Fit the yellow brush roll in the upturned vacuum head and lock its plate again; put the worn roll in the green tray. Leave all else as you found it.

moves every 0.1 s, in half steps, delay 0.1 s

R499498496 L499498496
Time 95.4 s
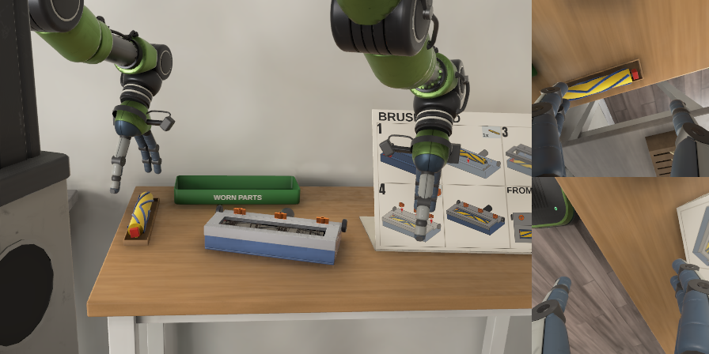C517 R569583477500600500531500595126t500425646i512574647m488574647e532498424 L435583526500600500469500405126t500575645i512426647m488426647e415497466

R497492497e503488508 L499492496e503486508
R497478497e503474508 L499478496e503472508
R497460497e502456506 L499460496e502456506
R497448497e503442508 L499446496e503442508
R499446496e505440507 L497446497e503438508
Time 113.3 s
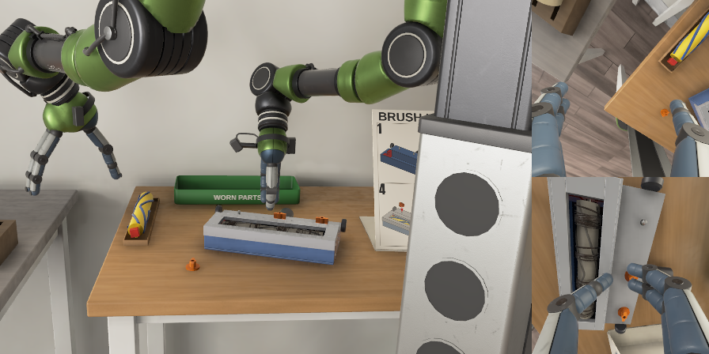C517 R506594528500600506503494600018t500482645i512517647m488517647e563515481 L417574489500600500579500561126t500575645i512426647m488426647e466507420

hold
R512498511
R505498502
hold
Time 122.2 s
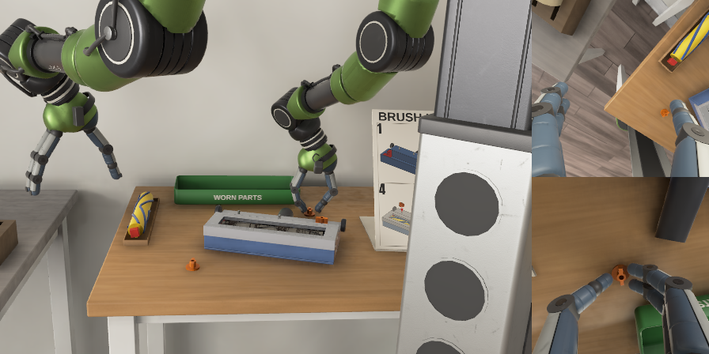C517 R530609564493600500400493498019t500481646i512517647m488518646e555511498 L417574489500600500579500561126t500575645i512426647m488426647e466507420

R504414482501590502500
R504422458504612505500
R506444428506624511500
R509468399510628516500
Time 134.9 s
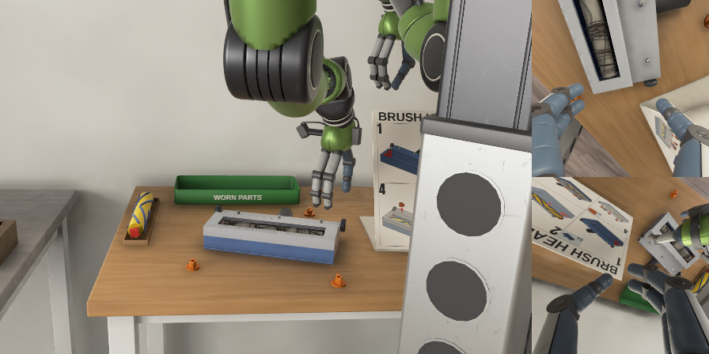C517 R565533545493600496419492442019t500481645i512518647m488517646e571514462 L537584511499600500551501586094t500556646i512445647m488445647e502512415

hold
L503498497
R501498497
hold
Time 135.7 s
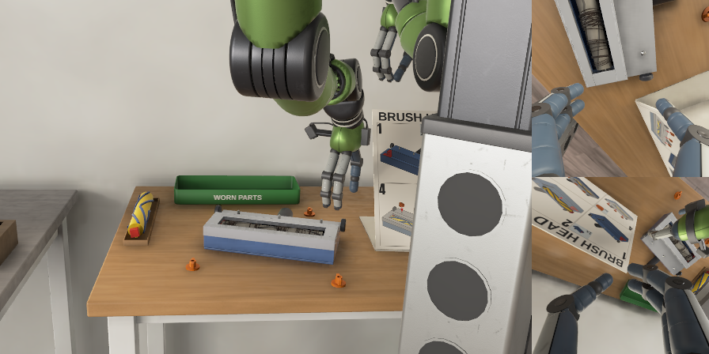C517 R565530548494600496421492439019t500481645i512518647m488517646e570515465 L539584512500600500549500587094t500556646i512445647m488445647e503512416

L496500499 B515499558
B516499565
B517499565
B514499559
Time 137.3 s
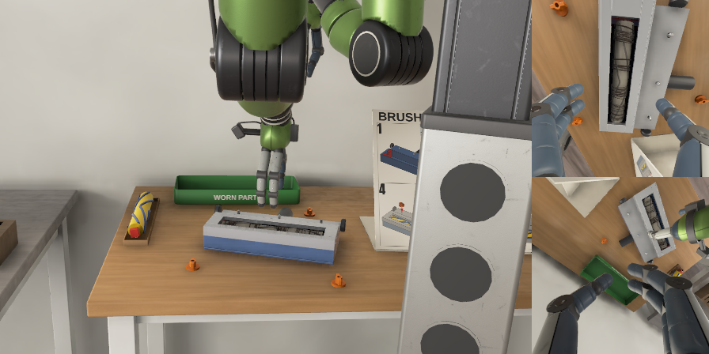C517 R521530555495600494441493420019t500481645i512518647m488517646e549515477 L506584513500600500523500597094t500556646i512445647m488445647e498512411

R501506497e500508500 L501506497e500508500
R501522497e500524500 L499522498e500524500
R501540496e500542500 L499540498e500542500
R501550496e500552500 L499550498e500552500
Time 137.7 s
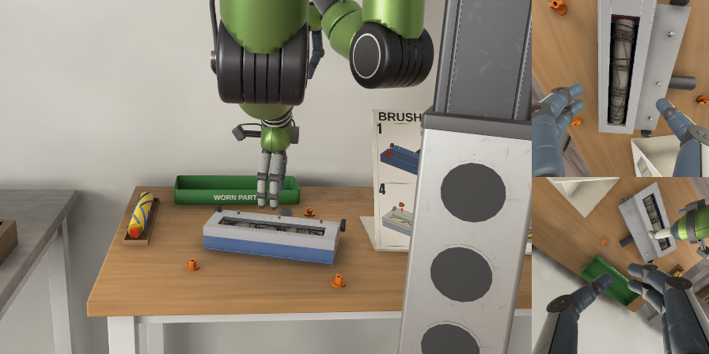C517 R521532555495600494441493420019t500481645i512518647m488517646e549516477 L506586513500600500523500597094t500556646i512445647m488445647e498513411

R501546496e501550502 L501546497e500550500
R501532497e499536503 L501532497e500536500
hold
hold
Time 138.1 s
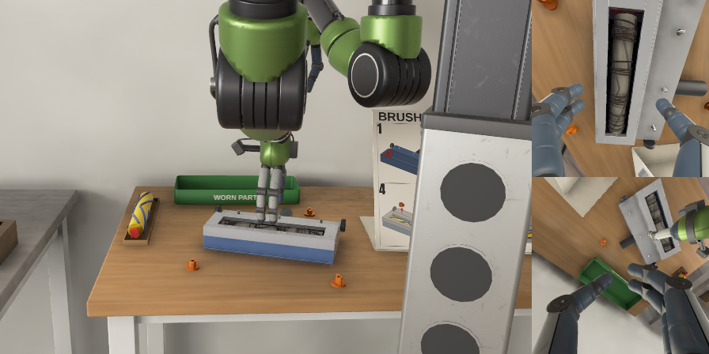C517 R521539555495600494441493420019t500481645i512518647m488517646e549523477 L506593513500600500523500597094t500556646i512445647m488445647e498520411

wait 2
Rt500501500
Rt500505502i500499502m500499502
Rt500522501i500502506m500497505
Rt500541494i500496508m500494508
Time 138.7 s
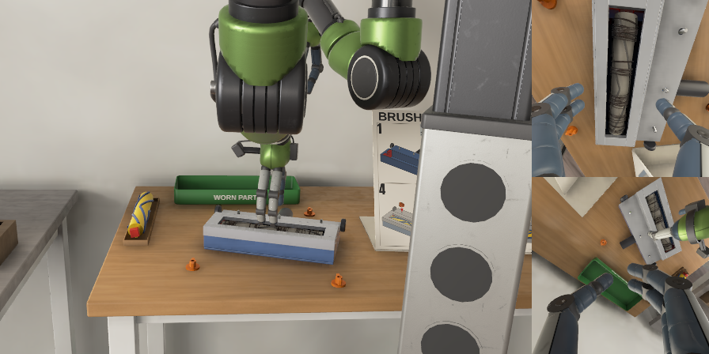C517 R521539555495600494441493420018t500483646i512518647m488517647e548524477 L506594513500600500523500597094t500556646i512445647m488445647e498521411

Rt500550484i500490506m500493506
Ri500490503
Ri500491500m500492500
Rt500523484i500490499m500488498
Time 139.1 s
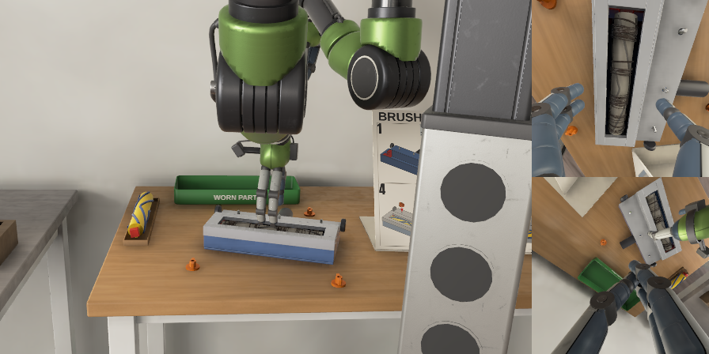C517 R521539555495600494441493420000t500519644i512521657m488521657e549524477 L506593513500600500523500597094t500556646i512445647m488445647e498521411

Rt500520486i500490499m500488499
Rt500517489i500505500m500502500
Ri500507500m500507500
Ri500507500m500507500
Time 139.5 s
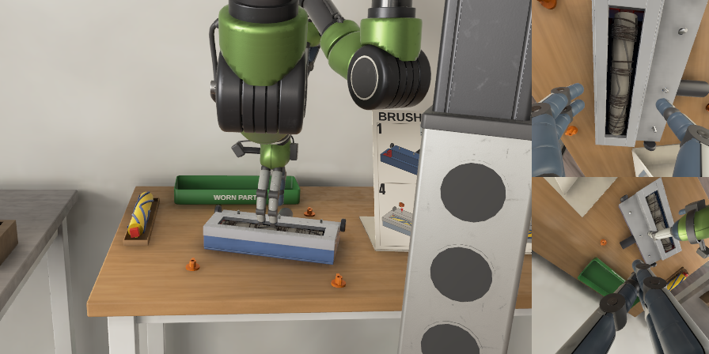C517 R521539555495600494441493420000t500522643i512526658m488525658e548524477 L506594513500600500523500597094t500556646i512445647m488445647e498521411

Ri500507499m500507499
Ri500507499m500507499
Ri500507499m500507499
Ri500507499m500507499
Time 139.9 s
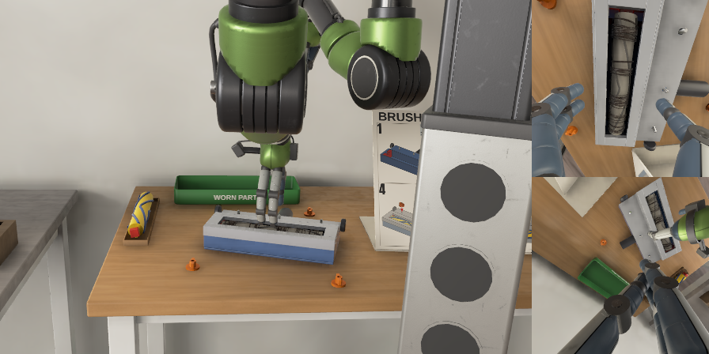C517 R521539555495600494441493420000t500530638i512536657m488535657e548524477 L506594513500600500523500597094t500556646i512445647m488445647e498521411

Ri500507498m500507498
Ri500507498m500506498
Ri500506498m500506498
Ri500506498m500506498
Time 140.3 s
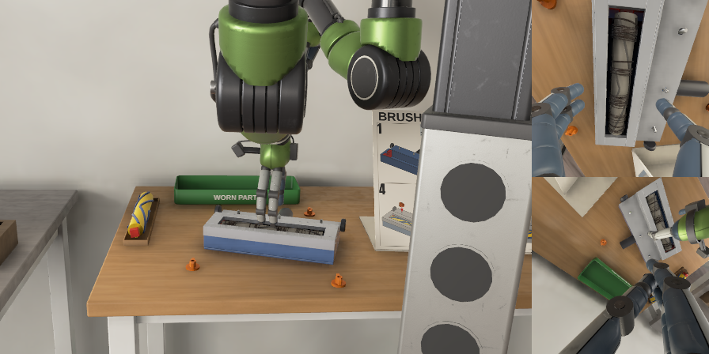C517 R521539555495600494441493420000t500535634i512544655m488543655e548524477 L506594513500600500523500597094t500556646i512445647m488445647e498521411

Ri500506498m500506498
Ri500506498m500506497
Ri500506497m500506497
Ri500506497m500506497
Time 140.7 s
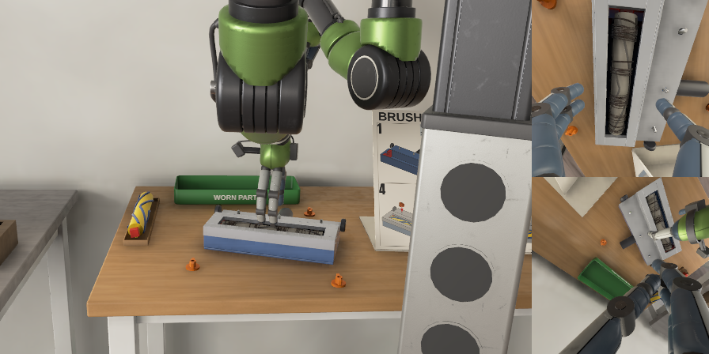C517 R521539555495600494441493420000t500537633i512551653m488550653e548524477 L506594513500600500523500597094t500556646i512445647m488445647e498521411

Ri500506497m500507497
Ri500506497m500508497
R501498496i500507497m500509497
R500498494i500506497
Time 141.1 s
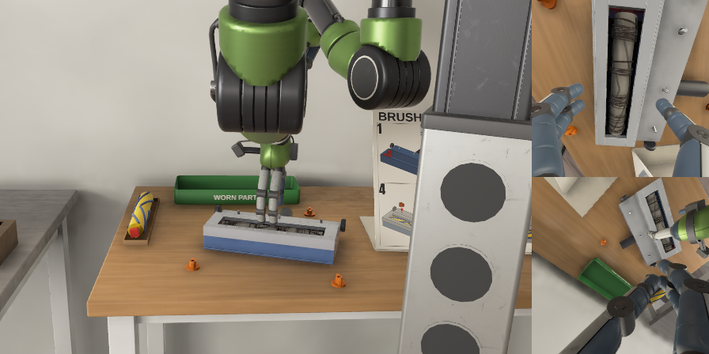C517 R521539555495600494441493420004t500537633i512558650m488557649e548524477 L506594513500600500523500597094t500556646i512445647m488445647e498521411

hold
hold
hold
L499512496
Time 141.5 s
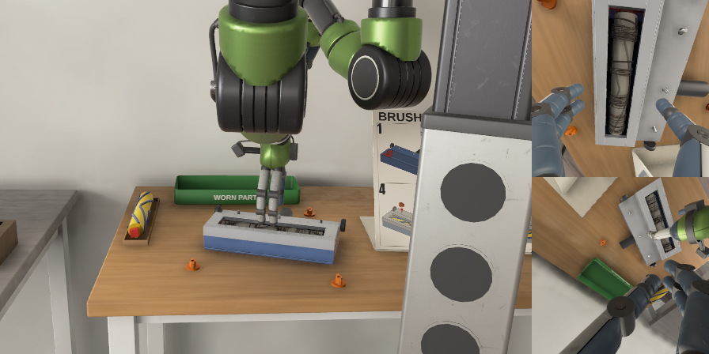C517 R521539555495600494441493420009t500537633i512563647m488563647e549524476 L506594513500600500523500597094t500556646i512445647m488445647e498521411

L496524495500498500500
L494534496
L495538498
L497538497
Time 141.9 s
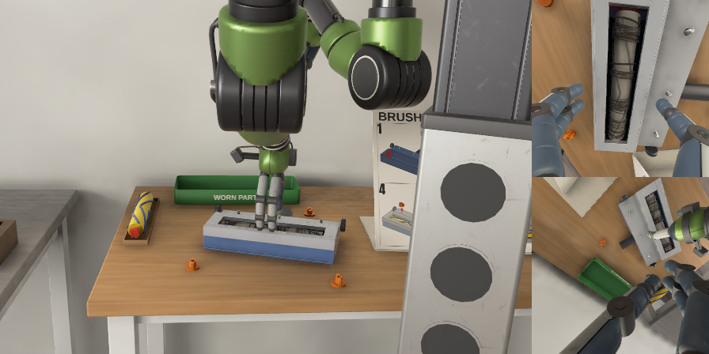C517 R521539555495600494441493420009t500537632i512564647m488563647e549524476 L505597513500600500523500597094t500556646i512445647m488445647e498521412

L499534498
L501524496
hold
hold
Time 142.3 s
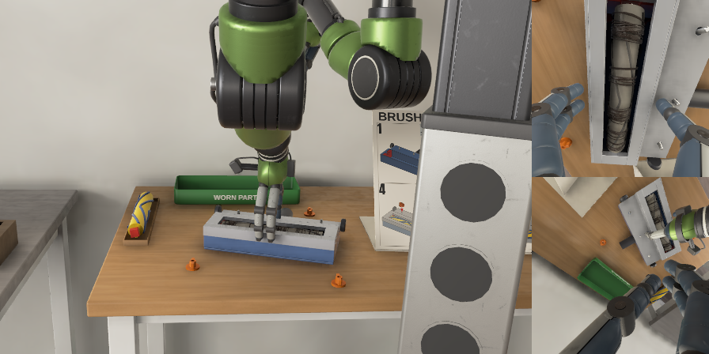C517 R521539555495600494441493420009t500537632i512564647m488563647e549524476 L505602513500600500522500597094t500556646i512445647m488445647e498520413

L501500497
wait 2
Ri500505500m500505500
Ri500510497m500511497
Ri500510497m500511497
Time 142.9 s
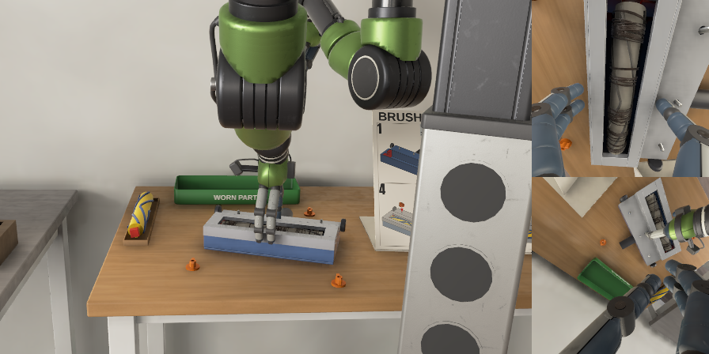C517 R521539555495600494441493420012t500537632i512567647m488567647e549524476 L505603513500600500522500597094t500556646i512445647m488445647e498520413

Ri500509497m500510497
Rm500507498
Ri500505499m500506498
Ri500505499m500506498
Ri500505499m500506498
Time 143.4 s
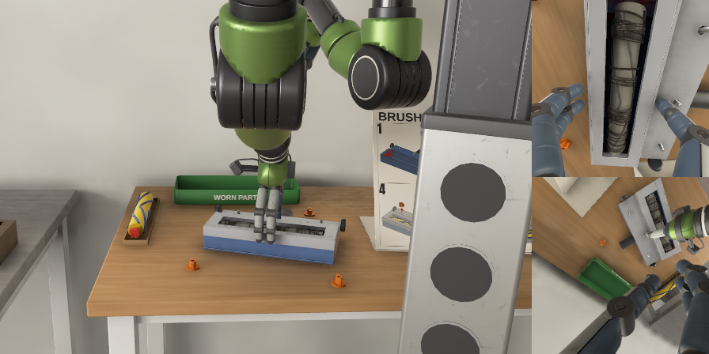C517 R521539555495600494441493420025t500537632i512578643m488580643e549524476 L505603513500600500522500597094t500556646i512445647m488445647e498520413

Ri500505498m500505498
Ri500505498m500505498
Ri500505498m500504498
Ri500505498
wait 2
Lt500496500i500504500m500504500
hold
Lt500496500
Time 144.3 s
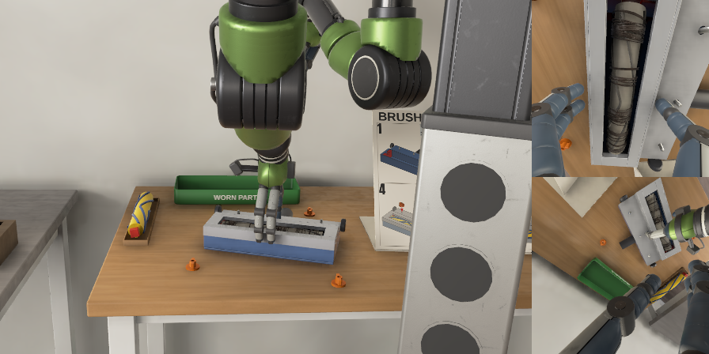C517 R521539555495600494441493420034t500537632i512589639m488588639e549524476 L505603513500600500522500597090t500554646i512447647m488447647e498520413

Lt500496500i500504500m500504500
Lt500496500i500504500m500504500
Lt500496500i500504500m500504500
Lt500495500i500504500m500504500
Lt500501500i500504500m500504500
Lt500490500i500507500m500507500
Lt500479498i500515499m500515499
Lt500469495i500521498m500521498
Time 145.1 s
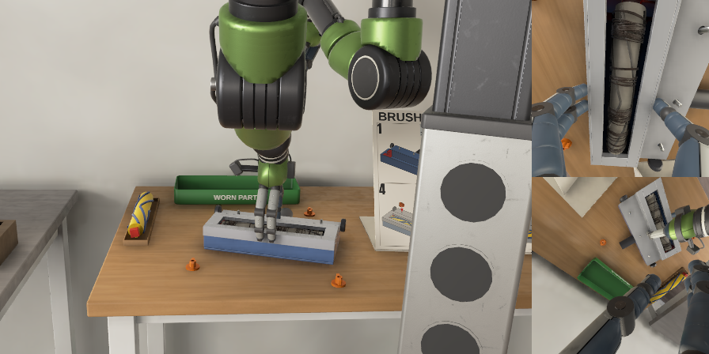C517 R521539555495600494441493420034t500537632i512589639m488588639e549524476 L505603513500600500522500597079t500549646i512453647m488453647e498520413

hold
L501486497t500470494i500524497m500524497
L501466497t500470495
R497504492502502499500 L497442484
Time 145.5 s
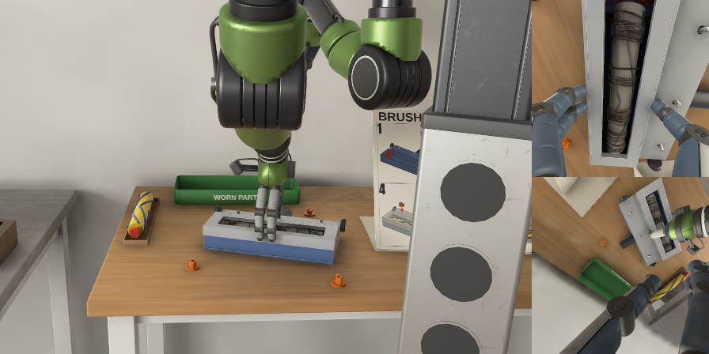C517 R521539555495600494441493420034t500537632i512589639m488588639e549524476 L505602513500600500522500597077t500547645i512453647m488453647e498520413

R492520484502506499500 L488424462
R481542471505512496500 L478422425
R471564455506518494500 L466432387
R465586443510522492500 L457446356
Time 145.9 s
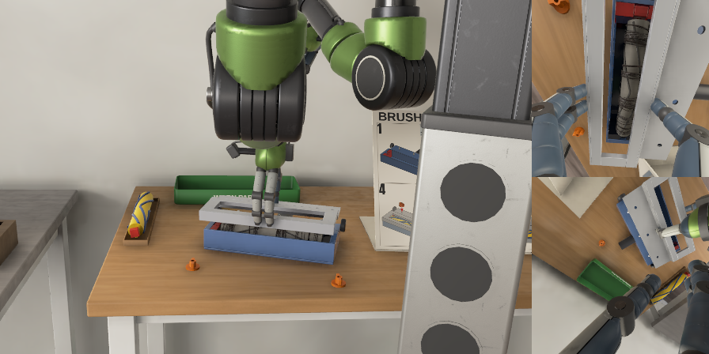C517 R519543553496600496438494422034t500537632i512589639m488588639e550524475 L503592507500600500522500597077t500547645i512453647m488453647e497522406

R461608431511520490500 L451456339
R462622424517508488500 L449462333
R468632422520490484500 L449464333
R477634423524466483500 L452466341
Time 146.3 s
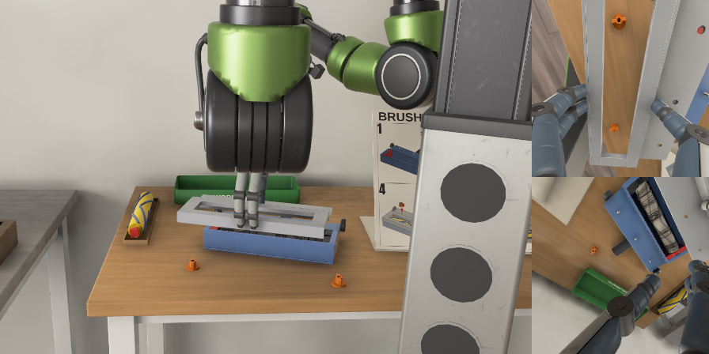C517 R513559543502600502431503428034t500537632i512589639m488588639e558522470 L495585484500600501522499597077t500547645i512453647m488453647e497524383

R485632429526446482500 L456468352
R490622436526434484500 L465472377
R491606444524432489500 L472478404
R490588453519440493500 L481486435
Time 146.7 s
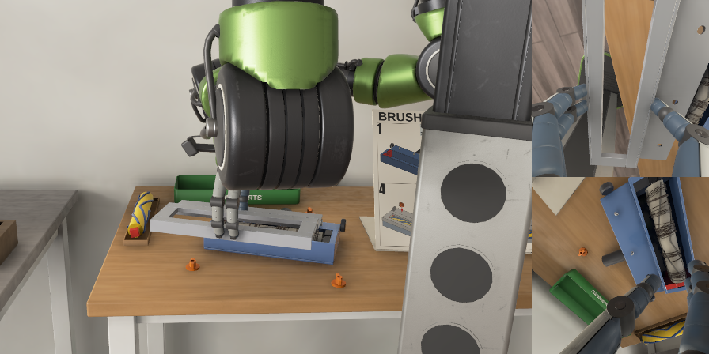C517 R510579533510598518453520414034t500537632i512589639m488588639e572519471 L488580462500600501522499597077t500547645i512453647m488453647e502521362

R487568464513452495500 L489492464
R489548476509466497500
hold
hold
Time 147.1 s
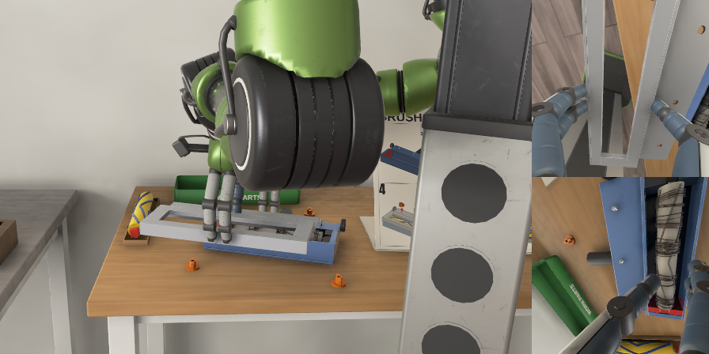C517 R509589528507596527477528407034t500537632i512589639m488588639e580517476 L486579456500600500522500597077t500547645i512453647m488453647e505519356

hold
R499500498
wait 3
R500500500
R499500503 L498500501
hold
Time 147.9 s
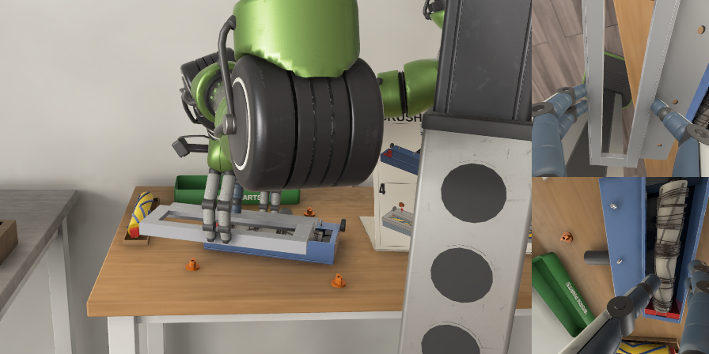C517 R508590527507596528479529407034t500537632i512589639m488588639e581516477 L486579456500600500522500597077t500547645i512453647m488453647e505519355

hold
R500500500
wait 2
R504516499
R506532498501500502500
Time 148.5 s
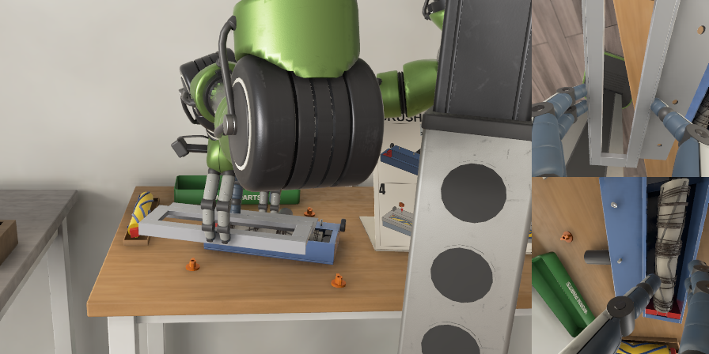C517 R508590528507596528479529407034t500537632i512589639m488588639e581516477 L486579456500600500522500597077t500547645i512453647m488453647e505519356

R508542497
R506542498
R504536499
R502532499
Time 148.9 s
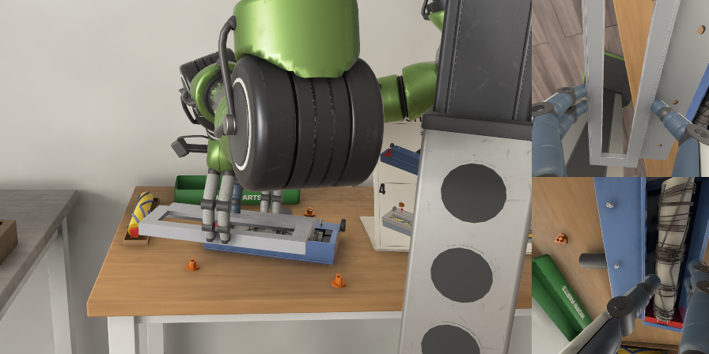C517 R509596527506596528479529407034t500537632i512589639m488588639e580517477 L486579456500600500522500597077t500547645i512453647m488453647e505519356

R502532499
R500530500
R500530500
R500528500
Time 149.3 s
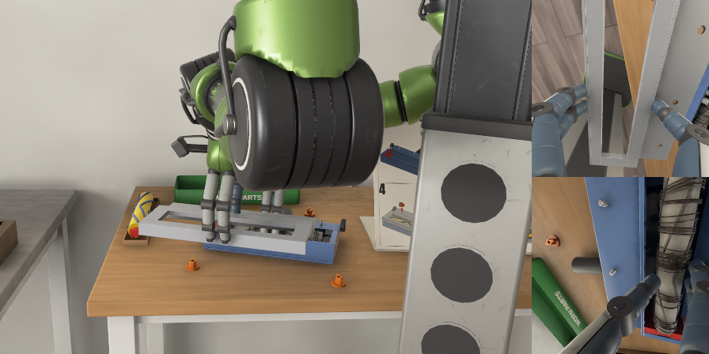C517 R509601527506596528479529407035t500537632i512589639m488588639e579517478 L486579456500600500522500597077t500547645i512453647m488453647e505519356

hold
R502512499
Ri500499500m500499501
R502506499
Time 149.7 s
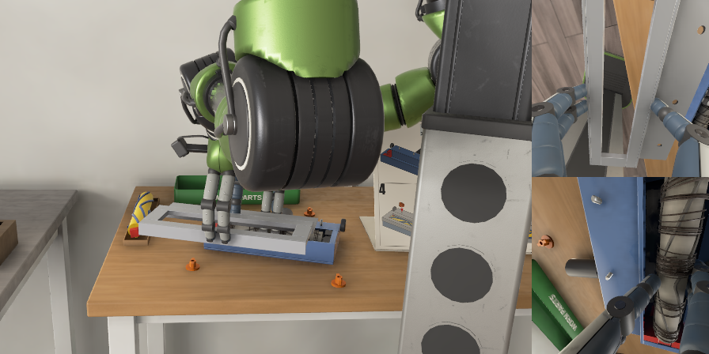C517 R509604528506596528479529407035t500537632i512589639m488589639e577518478 L486579456500600500522500597077t500547645i512453647m488453647e505519356

Ri500499500
hold
Ri500493504m500494503
Ri500486507m500487507
hold
Ri500489506m500489505
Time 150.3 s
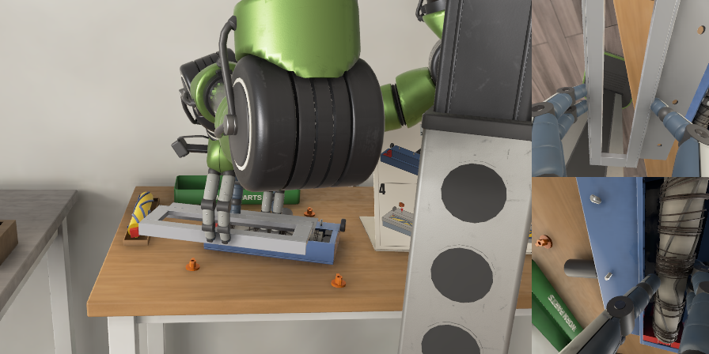C517 R509604527505596527479528406033t500537633i512587640m488587640e577518478 L486579456500600500522500597077t500547645i512453647m488453647e505519356

Rt500502498i500491505m500492504
Ri500492504
hold
hold
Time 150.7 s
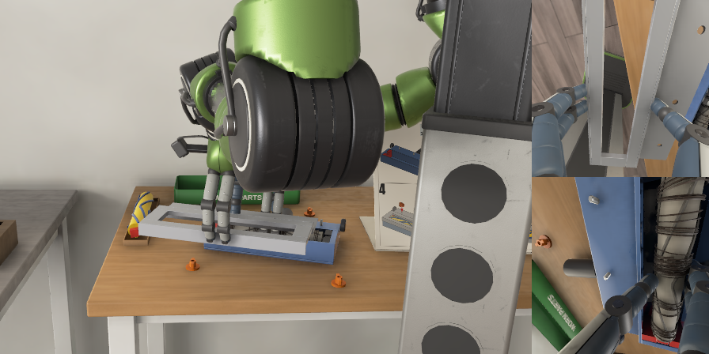C517 R509604527505596527479528406033t500535634i512585641m488585641e577518478 L486579456500600500522500597077t500547645i512453647m488453647e505519356

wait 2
R503494501
R503482501
R503470503
R501458502
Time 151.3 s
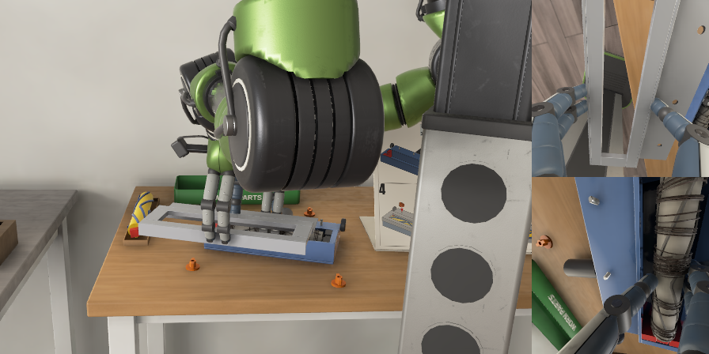C517 R509603527506596528478528406033t500534635i512584642m488584642e578518478 L486579456500600500522500597077t500547645i512453647m488453647e505519356

R500446500t500505496i500494503m500493504
R502440499m500492504
R502440499t500506495i500495502m500492504
R502448499i500496502m500492503
